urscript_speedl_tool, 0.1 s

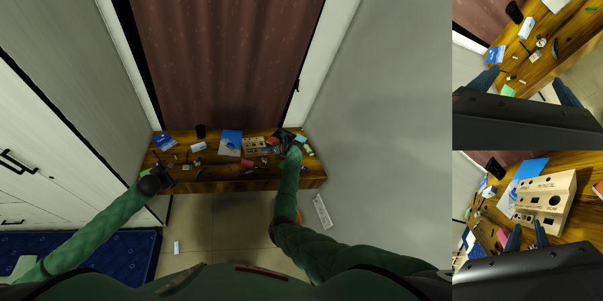R 260 829 728, -73 54 42, 66 40 63, 26. L -284 701 464, 5 65 76, 57 60 -56, 110. Base. Camera 912, 0 76 65, 100 0 0

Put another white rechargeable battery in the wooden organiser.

speedl(in_tool([-0.012, 0.034, -0.037, 0.02, -0.05, 0.69]), a=5) # right
rq_move(194) # right
speedl(in_tool([0.000, 0.000, 0.000, 0.00, 0.00, 0.00]), a=5) # left
rq_move(0) # left
set_base([0.000, 0.000, 0.00])
